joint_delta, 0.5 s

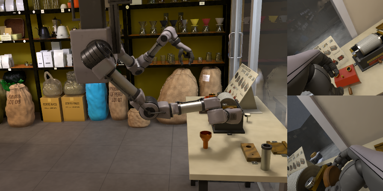R joints 35 -9 61 58 -47 10, 692 21 139, 7 96 -29, 100 -7 0, 48, tips 14 14 124, 23 76 125, 5 77 125, -12 43 56, -28 40 51. L joints 26 51 125 51 -101 27, 492 411 346, 1 -1 -100, -100 0 -1, 32, tips 15 -23 124, 23 -70 126, 5 -70 125, -11 -40 66, -27 -38 60. Torso joints 478. Base. Camera 304 -1442 662, -5 96 -27, 100 4 -5

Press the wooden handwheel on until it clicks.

R501501500500499500496t500499500i500500500m500500500r500500500l500500500 L500500500500500500501t500501500i500499499m500499500r500500500l500500500 B500500499
